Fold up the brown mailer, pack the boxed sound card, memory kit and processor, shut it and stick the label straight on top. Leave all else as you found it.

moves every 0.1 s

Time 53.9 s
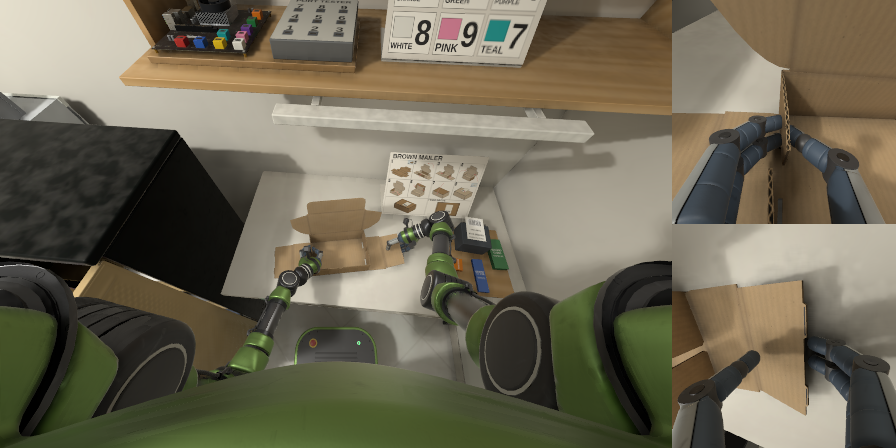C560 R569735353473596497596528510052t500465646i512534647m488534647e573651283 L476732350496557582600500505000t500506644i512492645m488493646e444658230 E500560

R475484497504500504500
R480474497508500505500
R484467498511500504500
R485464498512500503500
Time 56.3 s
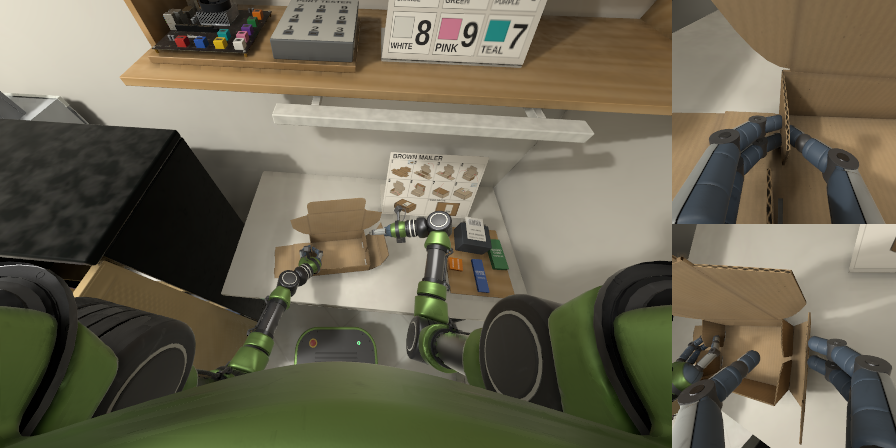C560 R549700355458582538590534527052t500465646i512535646m488533646e561659257 L476732350496557582600500505000t500506644i512492645m488493646e444658230 E500560

R561504508511498504500
R561507507511498504500m500501501
R557509505511498504500
R540508502
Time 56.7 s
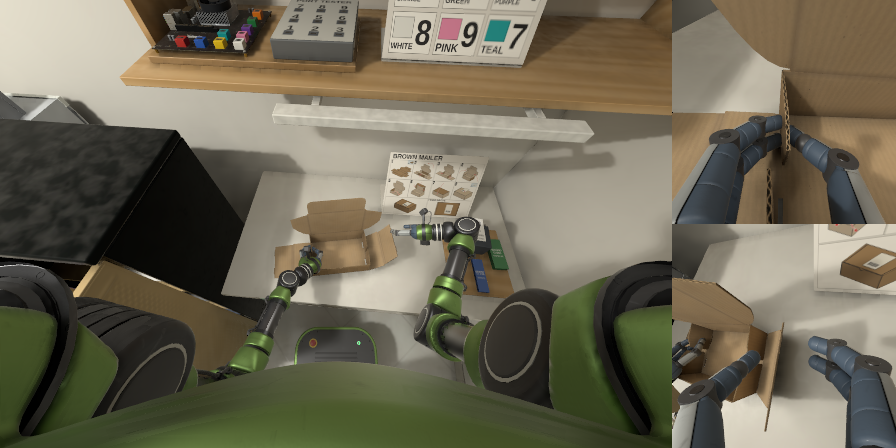C560 R570703358452574547588535533053t500465646i512535646m488535647e567658263 L476732350496557582600500505000t500506644i512492645m488493646e444658230 E500560

R519504501504500501500
hold
R499500500500500499500
R499500500
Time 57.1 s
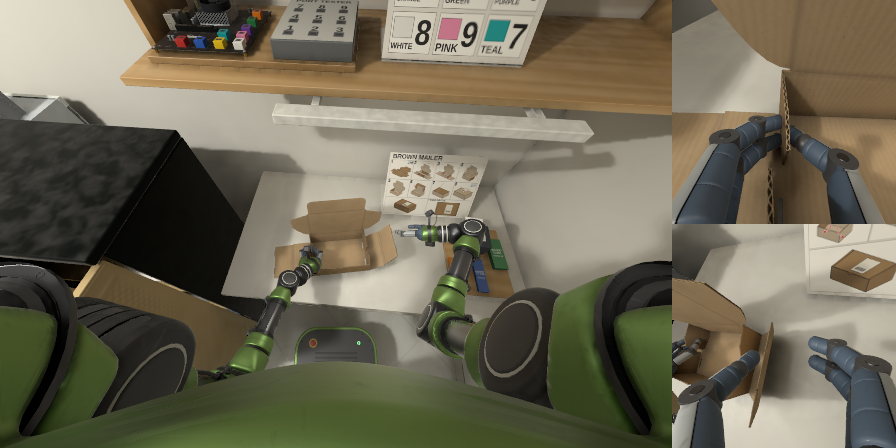C560 R573703358452573549587534534053t500465646i512535646m488534647e569658264 L476732350496557582600500505000t500506644i512492645m488493646e444658230 E500560

hold
hold
R507513498501500501500
R513527497502499502500
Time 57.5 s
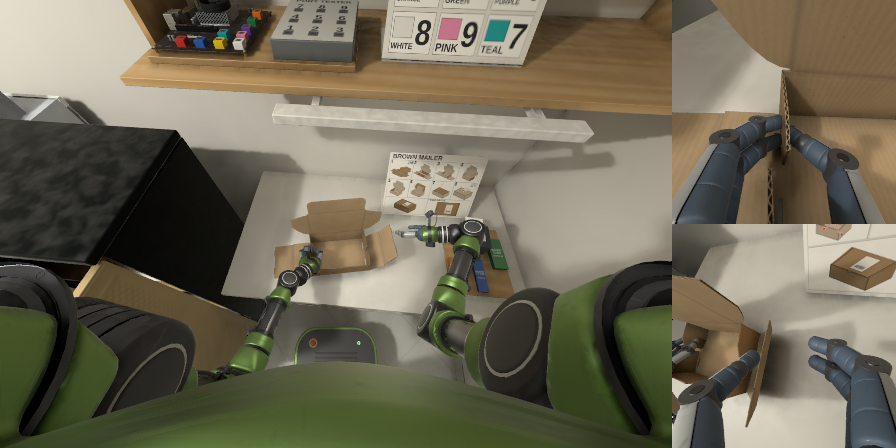C560 R574706357452573549587535534053t500465646i512535646m488534647e570657265 L476732350496557582600500505000t500506644i512492645m488493646e444658230 E500560

R511538497
R503540499500499502500 L501509499
R489530499499498502500
R478517499498498502500 L501509498500501499500
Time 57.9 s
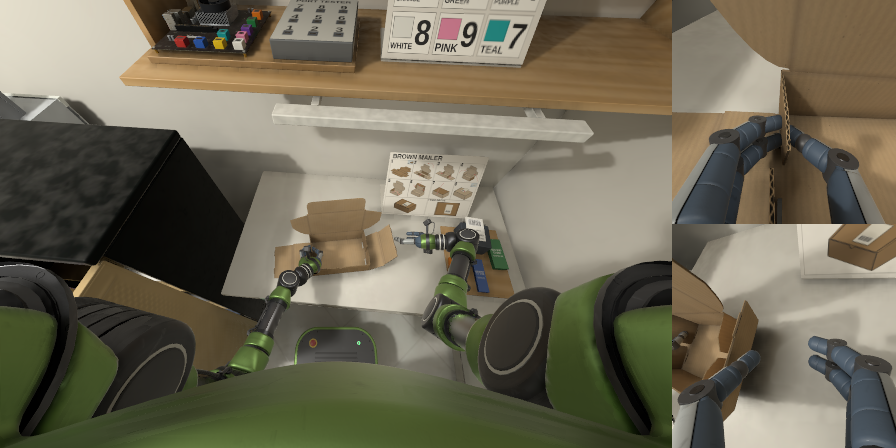C560 R574718357448571548585537537053t500465646i512535646m488534647e573656269 L476732350496557582600500505000t500506644i512492645m488493646e443658230 E500560

R471506498498498502500
R469502497498498502500
R469497497498498503500
R469493498498498503500
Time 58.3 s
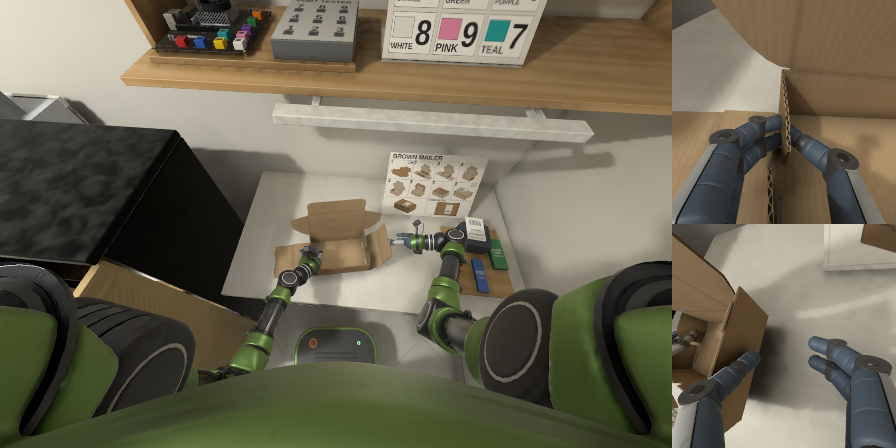C560 R564718356445571545583541537053t500465646i512535646m488534647e570657267 L477732350497557582600499505000t500506644i512492645m488493646e444658230 E500560

R470490497498498503500
R470489498499498502500
R470490497
R469492498500499501500t500499499
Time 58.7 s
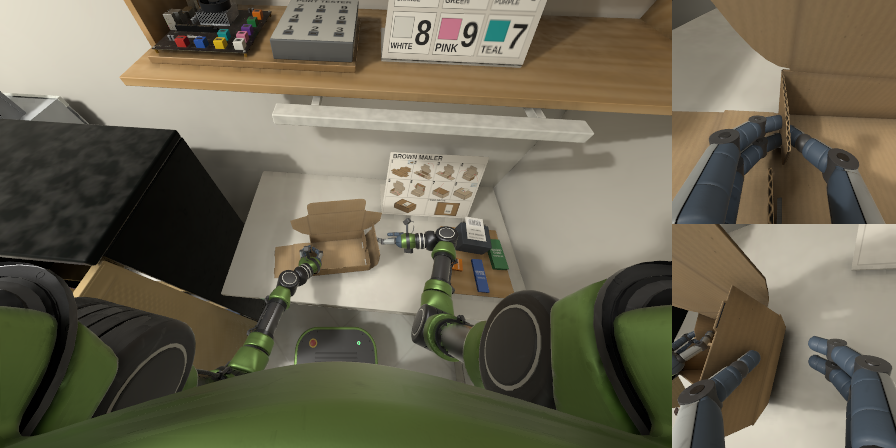C560 R554715355443570543582543538053t500465646i512535646m488534647e566658263 L477732350497557582600499505000t500506644i512492645m488493646e444658230 E500560

R469495497
R469498497501500501500
R470503497
R470508497502500501500
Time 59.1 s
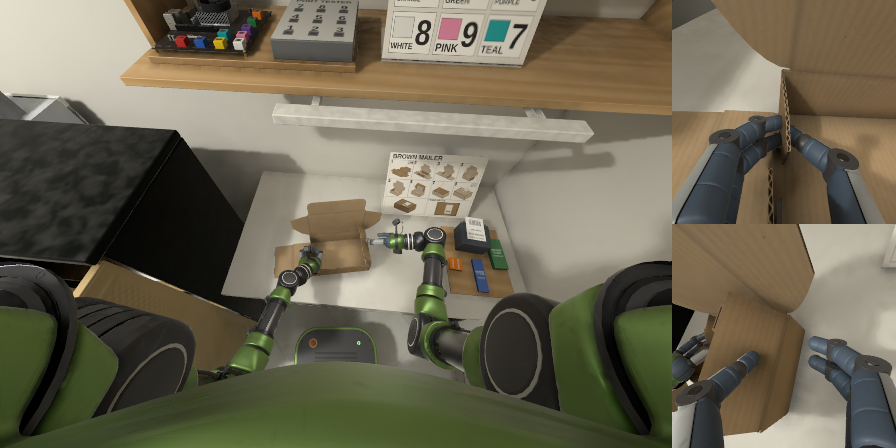C560 R542714354443569544581543539052t500465645i512535646m488534647e562659258 L477732350497557582600499505000t500506644i512492645m488493646e444658230 E500560

R474515498502500501500t500499501
R477521498503500500500t500498501
R481524500502502498500
R483524501501504495500
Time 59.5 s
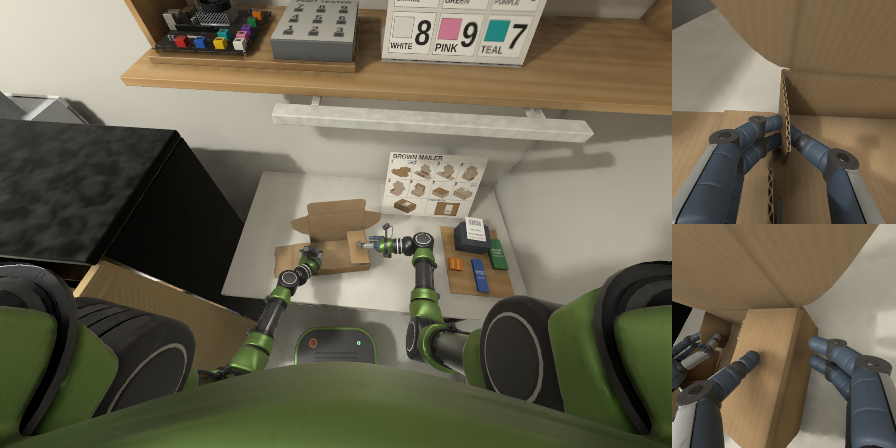C560 R534721354444568546582541539054t500464645i512535646m488534647e561659257 L477732350497557582600499505000t500506644i512492645m488493646e444658230 E500560

R488522502499506491500
R492520503498508488500
R495518503497509487500
R496515503496508488500
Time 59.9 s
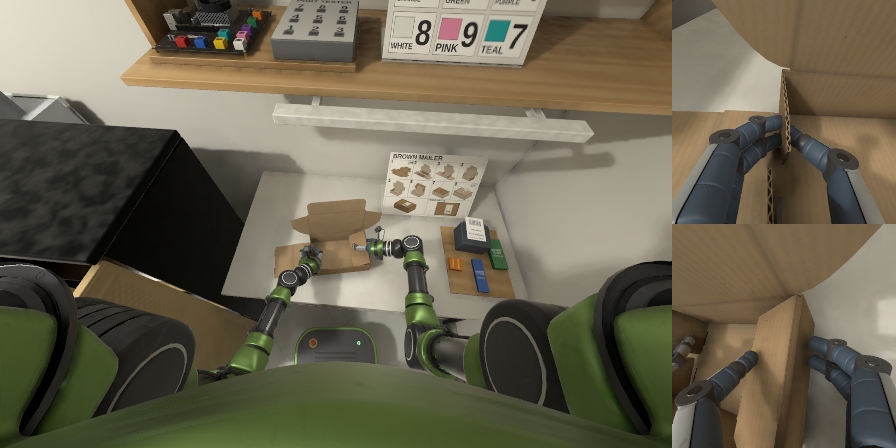C560 R532728354458576549590531530055t500463646i512535646m488534647e559660254 L477732350497557582600499505000t500506644i512492645m488493646e444659230 E500560

R498509503497506491500
R499505502t500501501
Rt500502500
R500501500t500502500
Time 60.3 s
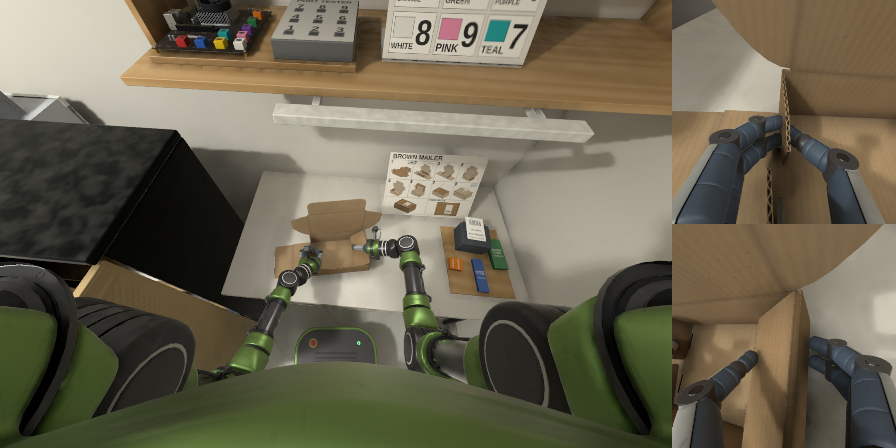C560 R532730355464580548593526526055t500463646i512535646m488534647e559660252 L477732350497557582600499505000t500506644i512492645m488493646e444658230 E500560

Rt500502500
Rt500502500
R500502501500501497500t500501500i500495501m500495500
R500505501499504493500t500500499
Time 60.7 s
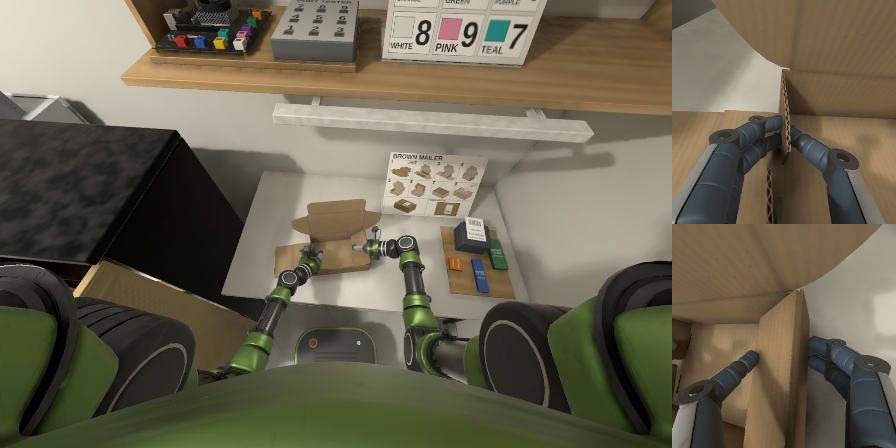C560 R532730355466580549594524525051t500464646i512533647m488532647e559660252 L477732350497557582600499505000t500506644i512492645m488493646e444659230 E500560

R500506501498507488500i500495500m500494500
R500507502497509485500i500494500m500494500
R500507503497509484500i500494500m500494500
R500507504497509484500t500500501i500495500m500499500
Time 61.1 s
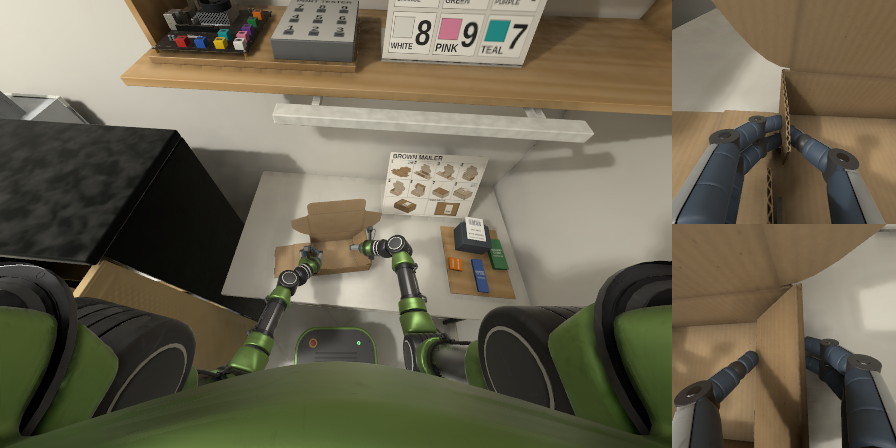C560 R532732355483586548598510516047t500463645i512528647m488527647e558660249 L477732350497557582600499505000t500506644i512492645m488493646e444659230 E500560

R501507504498509484500t500505500i500496499m500496499
R501507503498509484500t500519496i500488496m500487496
R502506503498507487500t500528491i500481493m500479493
R503504503499504492500t500521494i500485495m500485495
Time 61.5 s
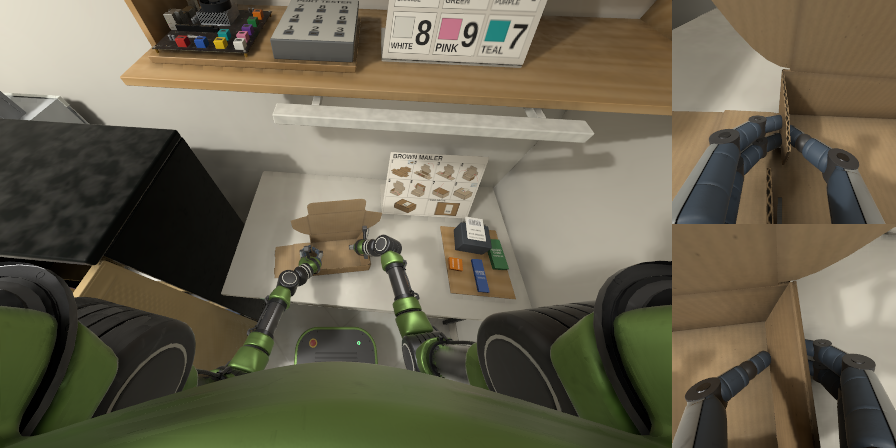C560 R533735356506588546599491505019t500481641i512517644m488517644e558660249 L477732350497557582600499505000t500506644i512492645m488493646e444658230 E500560

R503502501t500515495i500481494m500481494
R503501500t500512497i500482495m500481494
R502501500t500514496i500483495m500482494
R501501500t500517494i500484494m500483494
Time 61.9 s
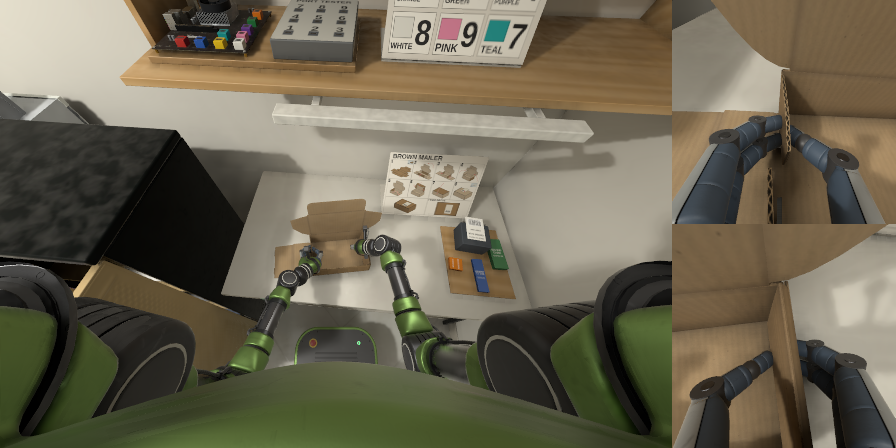C560 R535735356508588546599489504013t500482642i512511644m488511644e558660249 L477732350497557582600499505000t500506644i512492645m488493646e444659230 E500560

R500501500499499503500t500519493i500483494m500483494
R501500500499496509500t500519492m500482493
R502499500498493513500t500520491i500482493m500481492
R502499500498492516500t500522490i500481492m500480491
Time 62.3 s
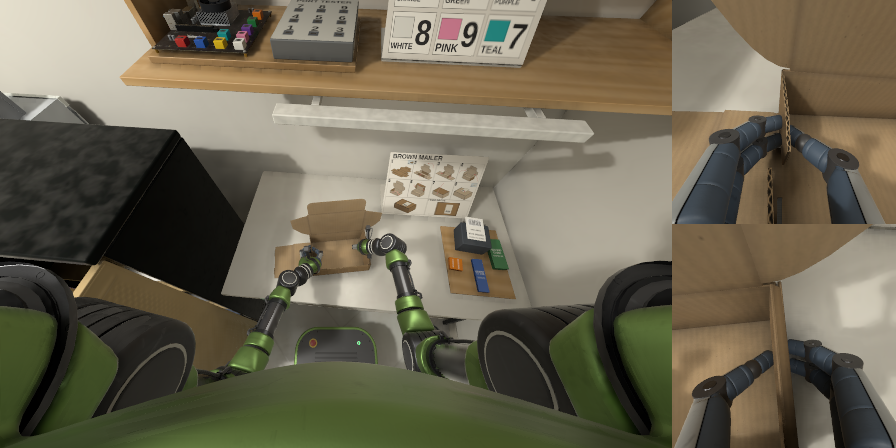C560 R535735356497589545600498509010t500482643i512509644m488509644e558660250 L477732350497557582600499505000t500506644i512492645m488493646e444658230 E500560

R502498499498491517500t500523489
R501497499498491517500
R501497499499493515500
hold
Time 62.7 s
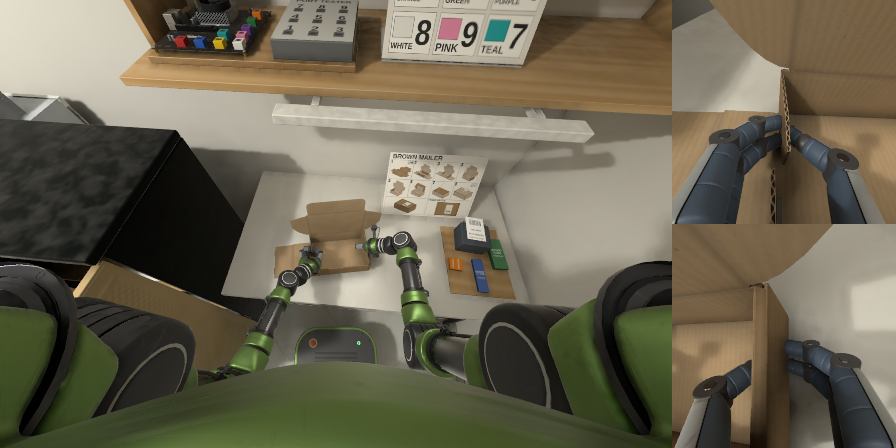C560 R536734356478588542597516518008t500482644i512507643m488507643e559660254 L476732350497557582600499505000t500506644i512492645m488493646e444658230 E500560

R498498499503499504500t500525487i500485494m500484493
R497498499508502499500
R497499499512504496500
R496499500514505495500
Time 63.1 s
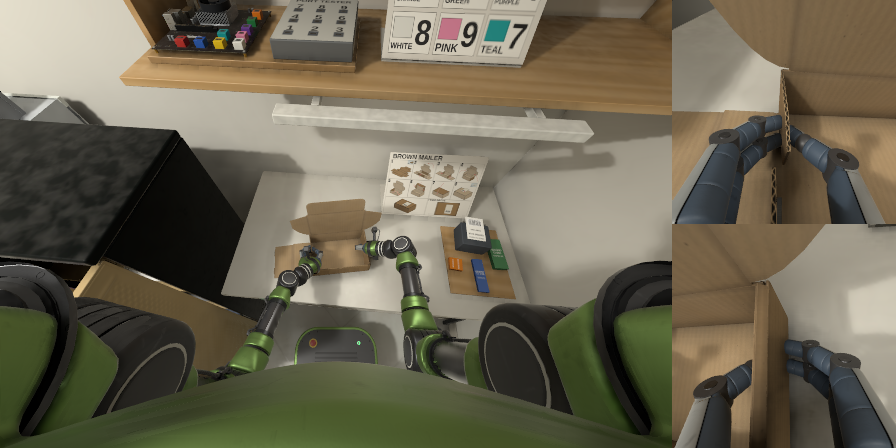C560 R536734356481584551598512516008t500483643i512507643m488507643e558660251 L476732350497557582600499505000t500506644i512492645m488493646e444658230 E500560

R496499501515505495500
R496499501516505495500
R497499502516506495500
R497499502516506494500t500523488i500483492
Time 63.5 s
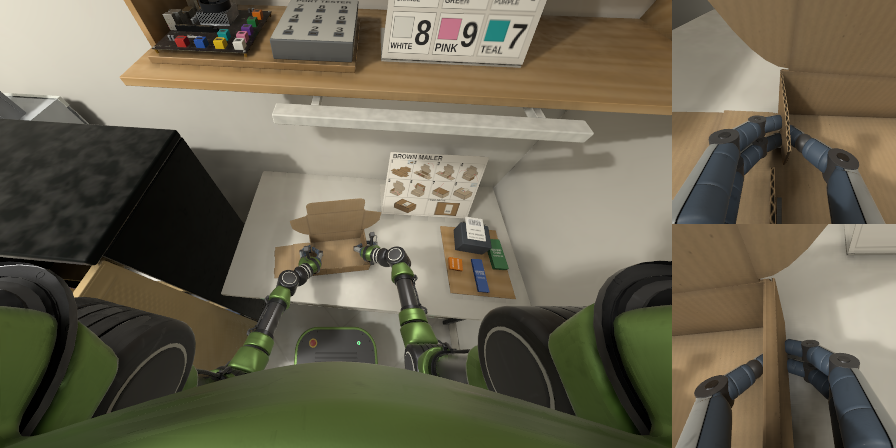C560 R535734357492575566599502511006t500485643i512508644m488508643e558660243 L476732350497557582600499505000t500506644i512492645m488493646e444658230 E500560

R498499502513505495500
Rt500521489i500482490m500482493
hold
R496499503507502499500
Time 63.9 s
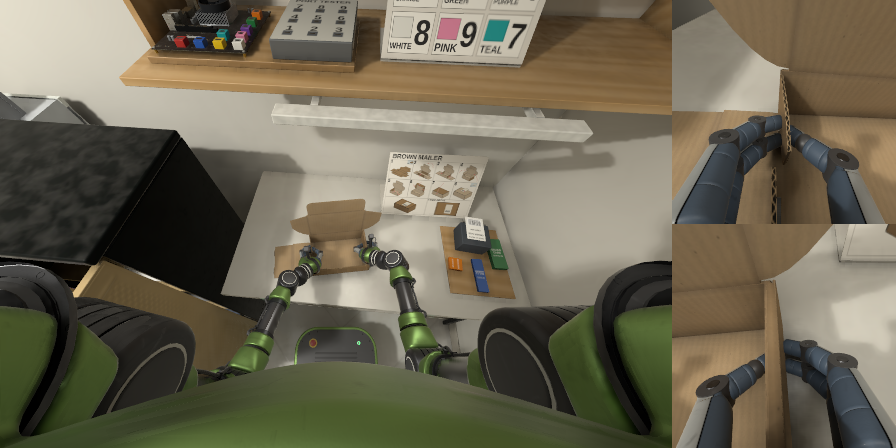C560 R536735356494573568600499509003t500486642i512506644m488506643e558660241 L476732350497557582600499505000t500506644i512492645m488493646e444658230 E500560

hold
hold
hold
R497501502508503499500t500517492i500486493m500488495
R497504502t500514494i500489495m500491497
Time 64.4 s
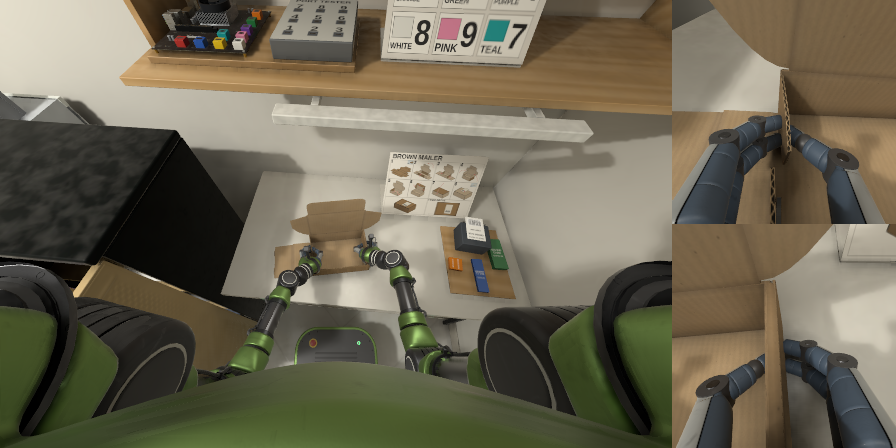C560 R536735357494573568600499509004t500485643i512506644m488506643e558660241 L476732350496557582600499505000t500506644i512492645m488493646e444659230 E500560

R497507502508504498500t500511496i500492496m500493498
R497509502t500509497i500494497m500495499
R498512502507504497500t500508497i500495498
R498514502t500508497i500496498
